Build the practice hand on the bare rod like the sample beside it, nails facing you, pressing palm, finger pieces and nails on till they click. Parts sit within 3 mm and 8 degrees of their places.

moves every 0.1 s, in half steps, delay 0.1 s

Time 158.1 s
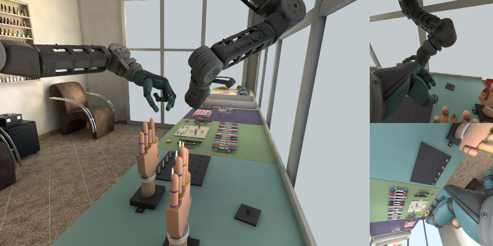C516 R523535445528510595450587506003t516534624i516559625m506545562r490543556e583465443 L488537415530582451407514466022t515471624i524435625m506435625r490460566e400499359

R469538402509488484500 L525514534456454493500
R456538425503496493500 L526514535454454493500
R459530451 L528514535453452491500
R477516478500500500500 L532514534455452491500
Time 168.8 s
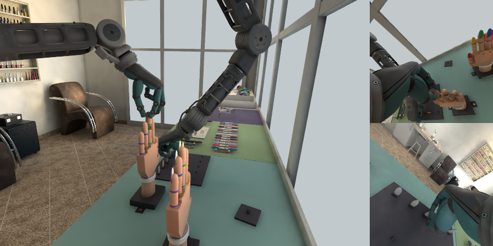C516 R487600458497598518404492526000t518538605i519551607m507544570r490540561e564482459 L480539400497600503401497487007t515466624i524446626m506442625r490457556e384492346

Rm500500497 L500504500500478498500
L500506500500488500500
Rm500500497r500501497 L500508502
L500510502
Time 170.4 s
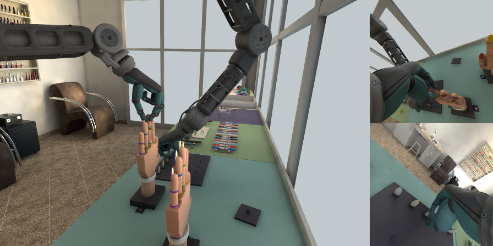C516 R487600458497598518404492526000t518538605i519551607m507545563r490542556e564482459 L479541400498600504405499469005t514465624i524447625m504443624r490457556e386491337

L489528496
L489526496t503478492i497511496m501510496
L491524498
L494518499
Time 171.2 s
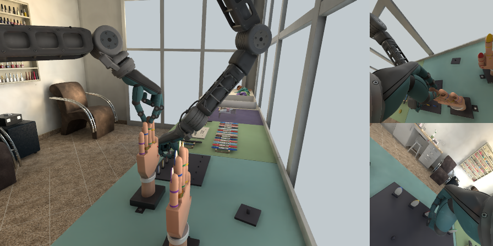C516 R487600458497598518404492526000t518538605i519551607m507545563r490542556e564482459 L479542400498600504405499469004t515463623i524446626m505442625r490457556e386491337

hold
R500476498 L498508500t501490496i498506497m501506497
R498450492 L498506500t500501500i500501500m500501500
R497430476 Lt500502500i500498500m500498500
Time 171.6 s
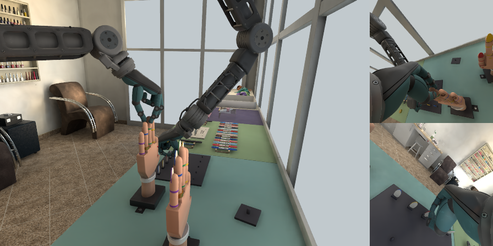C516 R487597457497598518404492526000t518538605i519551607m507545563r490542556e565481460 L479542400498600504405499469005t515464623i524445625m505442625r490457556e386491337

R491416457e530466516 L498500500t500504500i500495500m499495500
R485410440498500502500e527470511 L496484499498502500500t500506500i501488500m500492500r500501502
R480408433e522476499 L494466499497506496500t500507501i500488500m501493500r500501505
R478410425498500500500e518484488 L487466497495510495500t500504501i499493500m501497500r500501505
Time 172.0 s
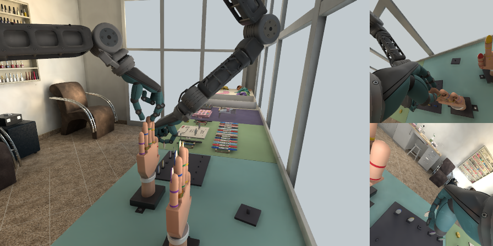C516 R484578447496598517404491526000t518538605i519551607m507545563r490542556e572474462 L479540400498600503405499470017t515469623i525438625m505436625r490458557e386491337

R477416419496500501500e512492481 L474480493492514491500i499499500m501500500r500501506
R478422415 L454498485489518486500r500501505
R477428411 L430514478488518480500r500501504e431448484
R480448412 L404532469491510475500i500501500r500501503
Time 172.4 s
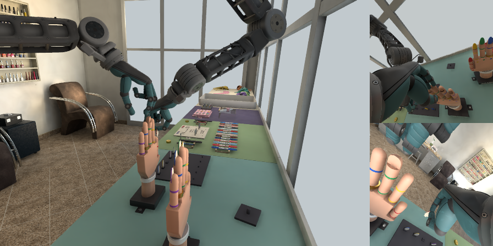C516 R480560429495599515404491527000t518538605i519551607m507545563r490542556e575472458 L471537397506600497402506481023t515472624i524434625m506434625r490459564e378486339

R488472421 L388544464495500475500
R497502446 L382554461500488480500r500500501
R507524474 L386558460505480487500
R506522491 L389558460509472496500
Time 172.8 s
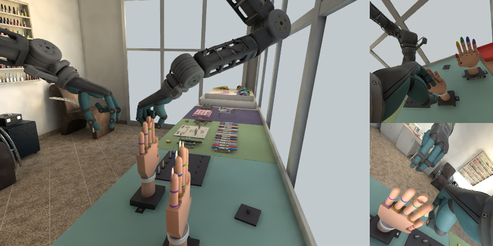C516 R478556415495599516404491527000t518538605i519551607m507545563r490542556e575475448 L448547389523597495405521477022t515472624i524435625m506434625r490460566e364469328

R504508497498500500500 L396556460511470502500
L415546467510472508500
L438532478508478511500
L469516488
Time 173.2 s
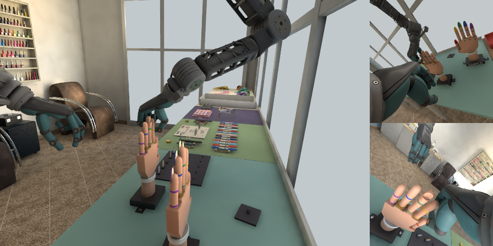C516 R479558414495599515404491527000t518538605i519551607m507545563r490542556e575476447 L427558382519598507411521459022t515472624i524435625m506434625r490460566e362456315

L491504496
L500500502500500500500
hold
hold
R506504499504494501500 L502500500
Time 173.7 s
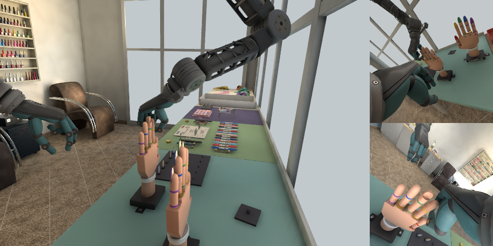C516 R479558414495599515404491527000t518538605i519551607m507545563r490542556e575476447 L424559381518598509412520457022t515472624i524435625m506434625r490460566e362454314

R510508498506490501500
R508510498
R502508500
R500508500
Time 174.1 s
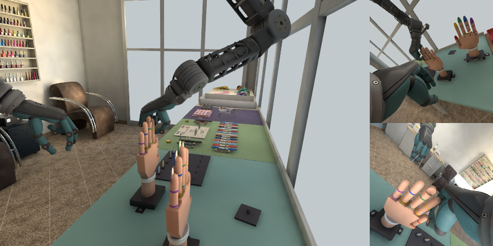C516 R480559414494598517403490522000t518538605i519551607m507545563r490542556e575475448 L424559381518598509412520457022t515472624i524435625m506434625r490460566e362454314

R500508500
hold
hold
hold
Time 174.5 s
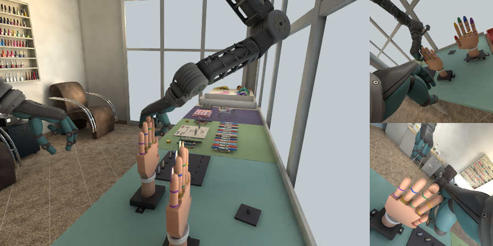C516 R480561414494598517403490522000t518538605i519551607m507545563r490542556e574476448 L424559381518598509412520457022t515472624i524435625m506434625r490460566e362454314

R500504500
R502510500
R504512501
R504514501
hold
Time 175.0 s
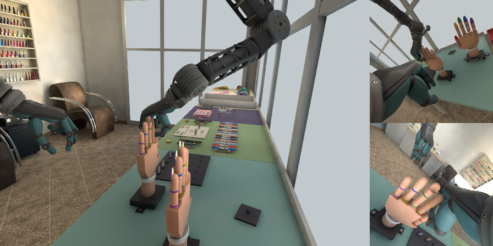C516 R480562414494598517403490522000t518538605i519552607m507545563r490542556e574476448 L424559381518598509412520457022t515472624i524435625m506434625r490460566e362454314

Rt500505499r499501499
R500502500
R500498500
R500496500
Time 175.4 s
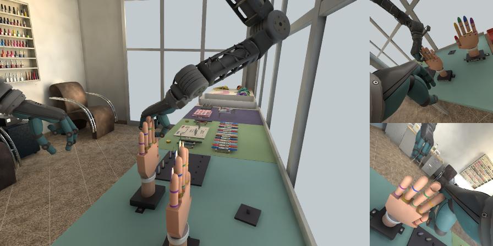C516 R480562414494598517403490522000t518539605i519552608m507545563r489543555e574476447 L424559381518598509412520457022t515472624i524435625m506434625r490460566e362454314

R500498500
Rt500506498i501493495
hold
Rt500504498i501494496
R500498500t500501499i500498499
Rt500499500i500501500
R500496500t500497500i499503500
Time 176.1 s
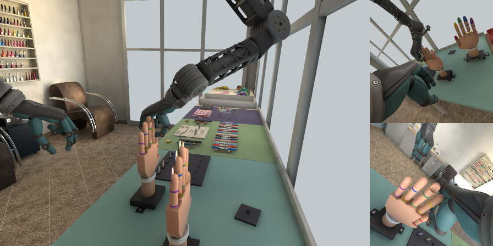C516 R480561414494598517403490522000t517538606i519552608m507545563r489543555e574476447 L424559381518598509412520457022t515472624i524435625m506434625r490460566e362454314

R500492502t500495501i499505500
R502474512498500500500t500491501i499510500m500499505r500498504
R504462528496500501500t500495500i499508500m500498507r501497506
R511500561492500502500t500499500m500498508r501498508
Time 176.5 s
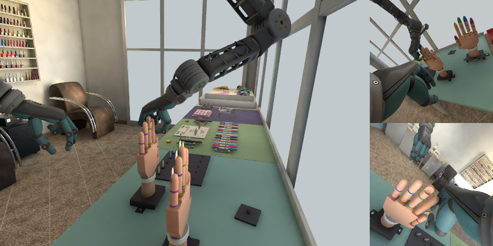C516 R480557415494598516403490522005t517531607i518560608m507544566r489542557e575474449 L424559381518598509412520457022t515472624i524435625m506434625r490460566e362454314

R515552591488500502500i500501500m499500506
R515586601488500500500r500500504e486494562
R513598593490500500500r500500503e478508543
R510604580490502502500m500500502e475520519
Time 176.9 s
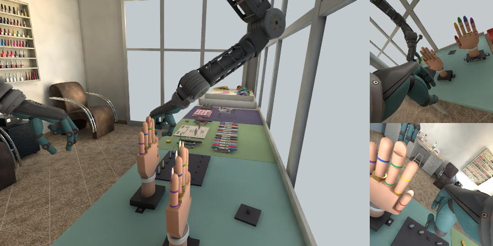C516 R483569434493599509403491523006t517532606i518562608m506543573r490540564e575471461 L424559381518598509412520457022t515472624i524435625m506434625r490460566e362454314

R508604566490502502500
R503590544
R501570522496500499500
R499538506
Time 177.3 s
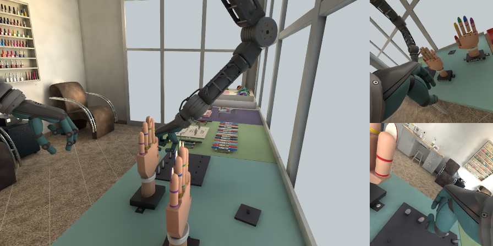C516 R485590446492600503403492524005t517532606i518562608m506543574r490541566e570477462 L424559381518598509412520457022t515472624i524435625m506434625r490460566e362454314

hold
R500500500
L500500500
hold
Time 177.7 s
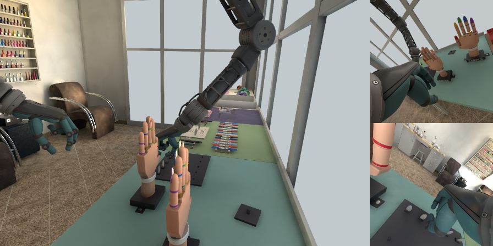C516 R484593447493600502403493524005t517532606i518562608m506543574r490541566e568479460 L424559381518598509412520457022t515472624i524435625m506434625r490460566e362454314

hold
L527494492489504494500i500499500
L555490480476508491500
L579496459468508492500
L591504438465506497500
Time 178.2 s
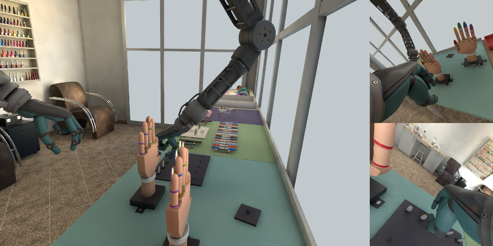C516 R484593446493600502403493524005t517532606i518562608m506543574r490541566e568479460 L430558379522598499411519458022t515472624i524434625m506434625r490460566e362456315

L604504429460506502500
L606502431455504509500
L604500440452496522500e558566496
L598500449452486533500e578572490
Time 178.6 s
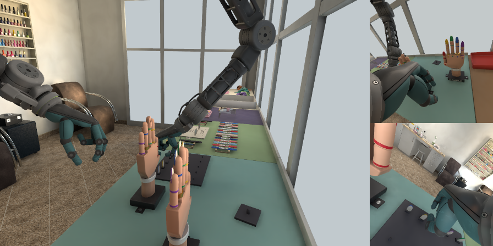C516 R484593446493600502403493524005t517532606i518562608m506543574r490541566e568479460 L452558363519593470409505458022t515472624i524434625m506434625r490460566e367465318

L590498469460474541500
L576494492469464549500
L566490511480456551500
L556488525488450550500
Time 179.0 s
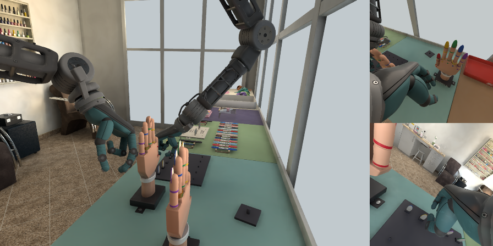C516 R484593446493600502403493524005t517532606i518562608m506543574r490541566e568479460 L471557355502583444422466447022t515472624i524434625m506434625r490460566e385480316

L544486536497444546500
L539484541503442542500
L532480544508440537500
L527476550513438534500
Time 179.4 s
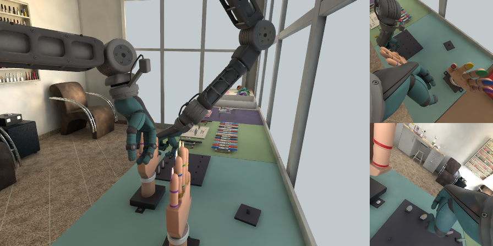C516 R484593446493600502403493524005t517532606i518562608m506543574r490541566e568479460 L482554362498579439465443426022t515472624i524434625m506434625r490460566e406487313

R500500500 L519474551517438531500
L515474552520438528500
L509472551522438526500e562500501
L502470551523438524500e556498505
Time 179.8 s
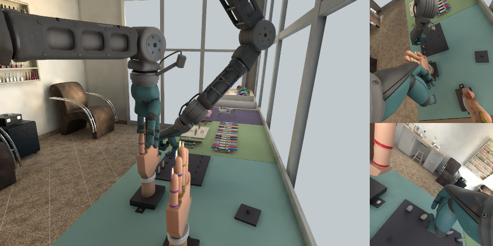C516 R485593446493600502403493524005t517532606i518562608m506543574r490541566e568479460 L486548373506586449517449415022t515472624i524434625m506434625r490460566e423488311

L496468550527438521500e552496504
L492466549528438519500
L480458551530438518500
L470452551532438516500
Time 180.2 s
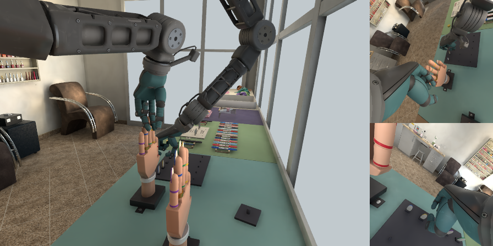C516 R485593446493600502403493524005t517532606i518562608m506543574r490541566e568479460 L486542385510595471562471427022t515472624i524434625m506434625r490460566e435488312

L468460541534442515500
L473476528533444513500e543482491
L485498515527456511500e537482492
L495514505518472507500
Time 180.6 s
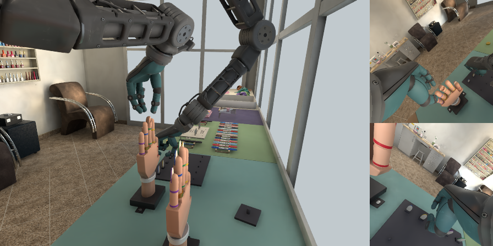C516 R484593446493600502403493524005t517532606i518562608m506543574r490541566e568479460 L479533395506600499591494458022t515472624i524434625m506434625r490460566e444485312

L498514502509486504500
L500506500
hold
L500500500500500500500
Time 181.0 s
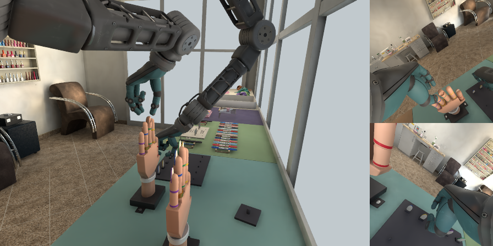C516 R485593446493600502403493524005t517532606i518562608m506543574r490541566e568479460 L479535396502600508596500471022t515472624i524434625m506434625r490460566e446484312

hold
L500502500
L504506507498494500500
L506512517496488501500
L508520519494490501500
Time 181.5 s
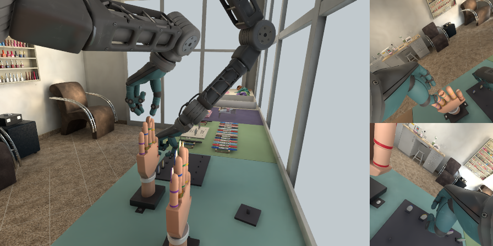C516 R484593446493600502403493524005t517532606i518562608m506543574r490541566e568479460 L479536397502600508596500472022t515472624i524434625m506434625r490460566e448484313

L504530511496494501500
L501534506498496500500
L501532504t500496500i500504500m500504500
L500522502t500495500i500505500m500505500
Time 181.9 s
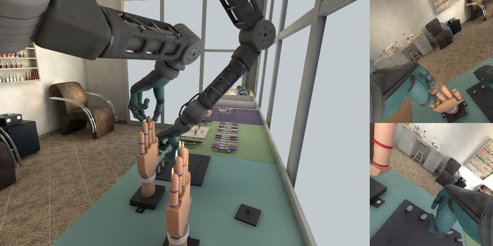C516 R484593446493600502403493524005t517532606i518562608m506543574r490541566e568479460 L480542399501600505598500478022t515472624i524434625m506434625r490460566e452485317

L500512500i500505500m500505500
Lt500495500i500506500m500505500
Lt500496500i500506500m500505500
Lt501500500i500502500m500501500
